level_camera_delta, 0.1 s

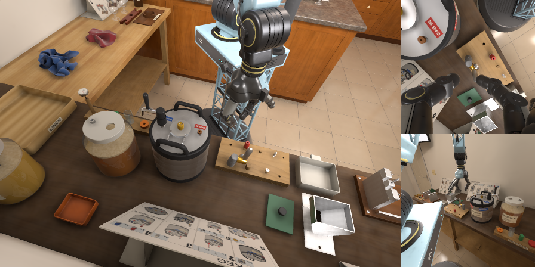R 152 478 441, 1 100 -1, 79 0 61, 28, tips 0 -27 176, 30 124 157, 0 25 178, -30 124 157. Base. Camera 763, 5 79 61, 100 -7 0

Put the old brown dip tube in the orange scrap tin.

R446500494500500501501t500500500i500500500m500500500r500500500 B500500500
